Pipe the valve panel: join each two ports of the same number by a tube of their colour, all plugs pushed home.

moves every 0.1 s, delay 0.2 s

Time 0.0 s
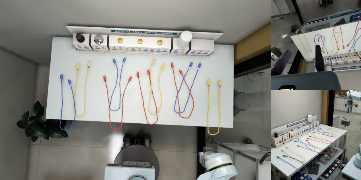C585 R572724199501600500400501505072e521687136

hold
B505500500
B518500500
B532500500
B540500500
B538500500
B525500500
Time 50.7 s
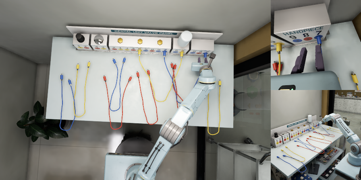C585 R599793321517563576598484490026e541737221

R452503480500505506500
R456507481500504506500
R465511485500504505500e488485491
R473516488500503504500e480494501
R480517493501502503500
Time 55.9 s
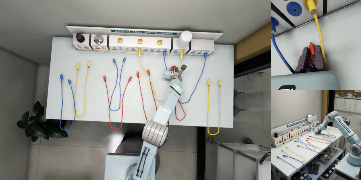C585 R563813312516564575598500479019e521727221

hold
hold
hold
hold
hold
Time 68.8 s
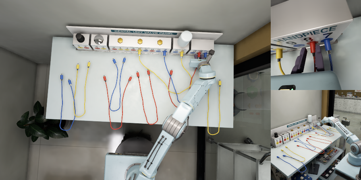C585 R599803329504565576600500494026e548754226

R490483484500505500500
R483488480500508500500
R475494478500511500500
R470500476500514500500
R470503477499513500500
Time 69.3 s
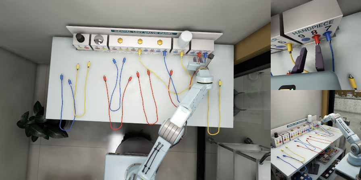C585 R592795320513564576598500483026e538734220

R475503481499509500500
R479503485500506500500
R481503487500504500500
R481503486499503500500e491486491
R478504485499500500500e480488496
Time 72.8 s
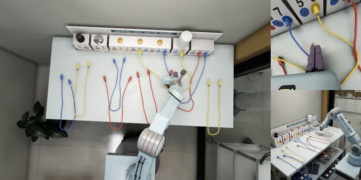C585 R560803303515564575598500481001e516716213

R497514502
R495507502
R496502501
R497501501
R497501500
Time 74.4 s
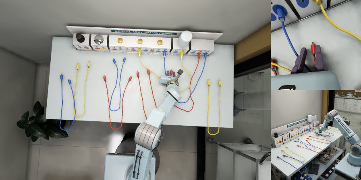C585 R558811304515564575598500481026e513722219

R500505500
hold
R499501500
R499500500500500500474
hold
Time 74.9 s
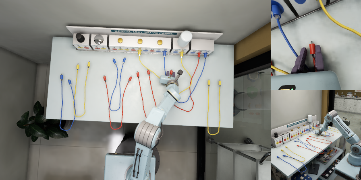C585 R558814304515564575598501480026e513724221

hold
hold
hold
hold
hold
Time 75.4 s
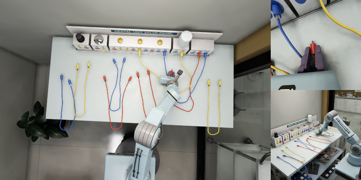C585 R558814304515564575598501480014e513724221

hold
R500498502
R500495504
R498490509
R497484514500499500500
R496478517500497500500
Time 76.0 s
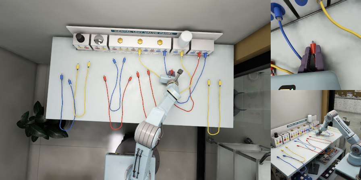C585 R558812306515565575598501480013e513724220

R494474519500497500500
R489476517500497500500
R482481515500496500500
R475488512500496500500e499496496
R468494510500496500500e491497499
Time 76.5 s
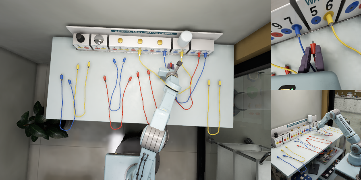C585 R554801315511564576599500485013e519720216

R463498507500496500500e485498501
R462501506501496500500e482499502
R466504509501496499500e483503505
R471507512500497499500e486507508
R478510514500498500500
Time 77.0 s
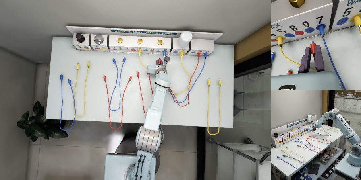C585 R535799319506564577600500492013e513719216

R485511515500498500500
R493508514
R498504510
R500501506
R500500503
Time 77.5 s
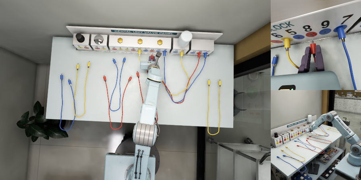C585 R527803327504564577600499496013e510724221

hold
hold
hold
R499500501499500501500
R499500502
R501500504499500500500
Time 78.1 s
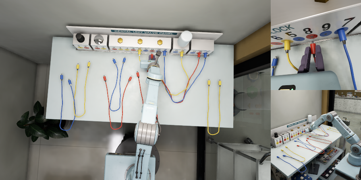C585 R527803328504564577600499496014e512725222

R501499506498500500500e488505505
R499499507e488506505
R500499507e491507505
R500500508e494507505
R500500509501501500500e496507505
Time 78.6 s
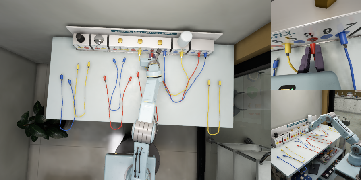C585 R526803331503566575600500496014e508727223

R500500511502501500500e497508506
R499500513
R499500514502500500500
R499500514
hold
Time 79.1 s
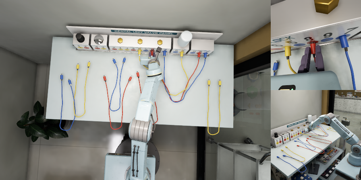C585 R527803333503566575600500496014e505731226

hold
R499500508
R499500505501500500500
R499501502
R499501500500500500500
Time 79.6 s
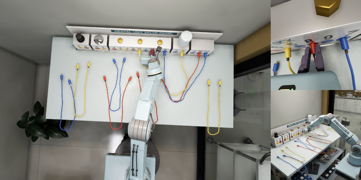C585 R527803333503566575600500496014e505731226

R499501499
hold
hold
R499501499500500500511
hold
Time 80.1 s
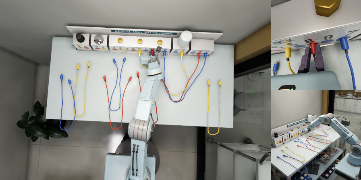C585 R527803333503566575600500496014e505730226

hold
hold
hold
hold
R500498499
R500494498
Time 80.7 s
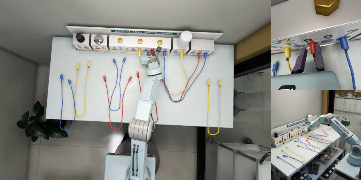C585 R527803333504566575600500495025e505730225

R500487494
R498483490500501500500
R489482487500503500500
R478486486500504500500
R465491485500505500500
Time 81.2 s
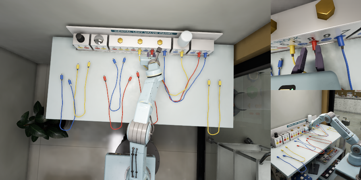C585 R526797330504566575600500494025e504726223

R458496485500506500500
R451499485500506500500
R452501486500506500500
R454503487500506500500
R457507488500506500500
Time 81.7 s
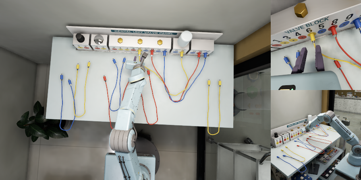C585 R505794322511565575599500485025e486719215

R465512490501506500500
R472517492501505499500
R483517495500503499500
R491515497
R497510498500501500500
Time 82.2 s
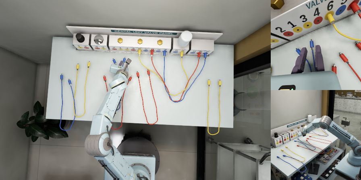C585 R485799316519564574597500475025e460725209

R499504500
hold
hold
hold
hold
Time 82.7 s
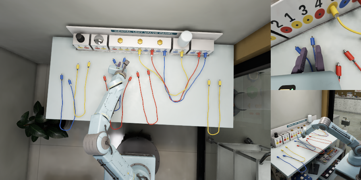C585 R483803316520564574597500474025e457727210

R501504504
R501508508
R502514514
R502517517500499500500
R502518515
R501515510
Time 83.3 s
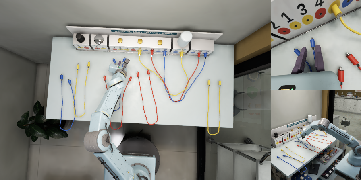C585 R484806319520565574597500474025e457731213

R499511505
R500506502
R499503500
hold
hold
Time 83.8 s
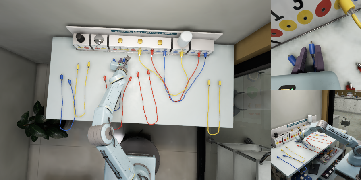C585 R484814324519565574597500475025e460737219

R500500501500500500475
hold
R499500500
hold
hold
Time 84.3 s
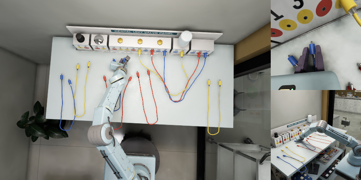C585 R484814324519565574597500475015e460737219

hold
hold
hold
R501496500
R502491500
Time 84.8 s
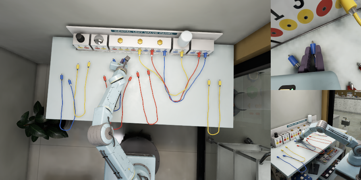C585 R484814324519565574597500475013e460737218

R505482499
R510473499500499500500
R516465499
R522462499500498500500
R528464498
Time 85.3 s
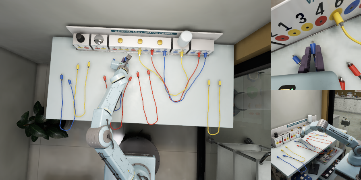C585 R487804324518565574597500476013e459734216

R536467498500498500500
R540469498500498500500
R543473497500498500500
R545478497500497500500
R547483497
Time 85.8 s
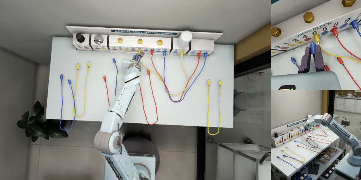C585 R508784323516565575598500480013e474721213

R550490497500498500500
R550496497500497500500
R552498497
R552499497501498500500
R550500497500497500500
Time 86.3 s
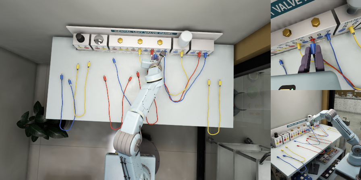C585 R535779321513565575599500484013e495716214

R552500497500497500500
R551502497
R551504497500498500500
R549510497500497500500
R545518498
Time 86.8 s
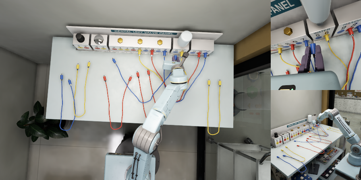C585 R560780320510565576599500488013e511719216

R541525498501498500500
R538531499501498500500
R532534502500498500500
R522532506500498500500
R513526509
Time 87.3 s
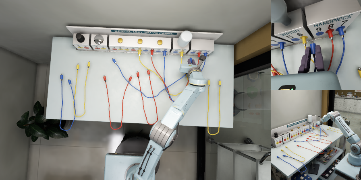C585 R584792319506564576600500492013e530729220

R506519511500499500500
R500511511
R500505509
R500500505
R500499503
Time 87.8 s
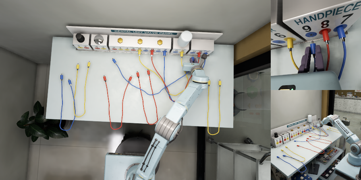C585 R589804324504565576600500494013e538742225

hold
hold
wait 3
R500500501
R500500502
R499501504
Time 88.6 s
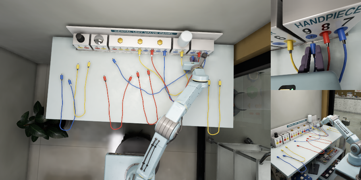C585 R589803325504564576600500494013e538743226

R499500506
R500500507
R500500508501500500500
R499500508
R498500509501500500500
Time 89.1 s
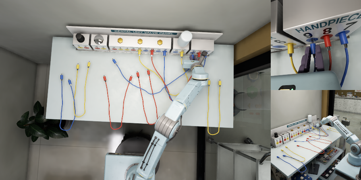C585 R589803328504564576600500494013e538746227

R497500511
R496501513502500500500
R496501514
R496501515
hold
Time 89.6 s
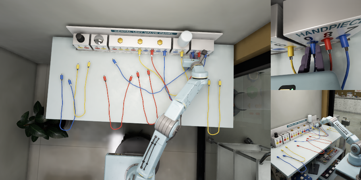C585 R589803329505564577600500494013e538749228

R496501512
R497501508
R498501505501500500500
R499501501
R500500499500500500500
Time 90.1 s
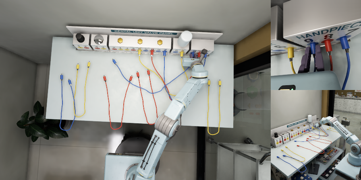C585 R589803330505564577600500494013e538750229

R500500499
R500500499
hold
hold
R500500498500499500512
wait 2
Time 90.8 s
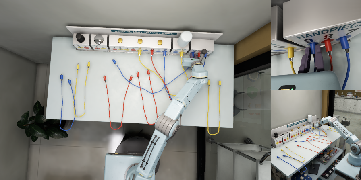C585 R589803330505564577600500494014e538749229

R500500500
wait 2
R501497499
R501493498
R499487494500499500500
R495482491500498500500
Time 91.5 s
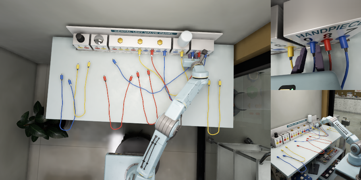C585 R589803330504564577600500495025e538748228

R483481490500496500500
R470485491499494500500
R456492494499493500500
R448497496500493500500
R445500497500493500500
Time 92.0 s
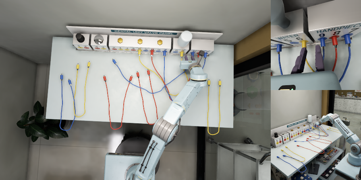C585 R577794325498565576600500503025e532735224

R445500497500492500500
R444500497500492501500
R444499497500492501500
R443500497500492500500
R444500497499492500500
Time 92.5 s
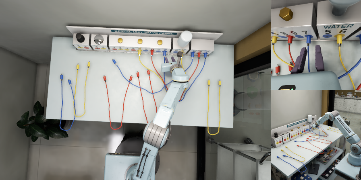C585 R549794323488564576599500516025e522726220

R444500497499492500500
R444500497500492500500
R444500497500492500500
R445500497500492500500
R444500497500492501500
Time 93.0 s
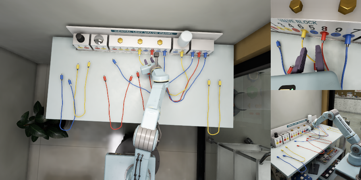C585 R518794322477564573595500531025e511719217

R444499497500492501500
R446501497500492500500
R449504496500493500500
R455510497500493500500
R465516498500494500500
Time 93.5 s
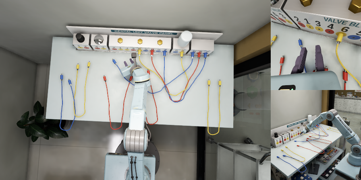C585 R488794320466564569589500545025e500717216

R477518499500495500500
R486516499
R495510500500499500500
R498505500
hold
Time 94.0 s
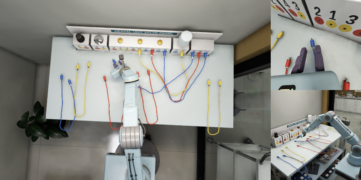C585 R473802319460564565585500552025e495722219

hold
hold
R498504502500499500500
R495509505500498500500
R492515508500497500500
R490518510500497500500
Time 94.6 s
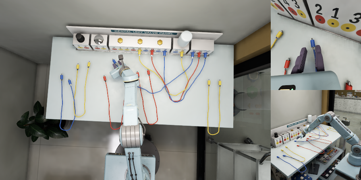C585 R473804319459564565585500553025e495722219

R491519509500497500500
R494516506
R497511502
R498507501
R499503500
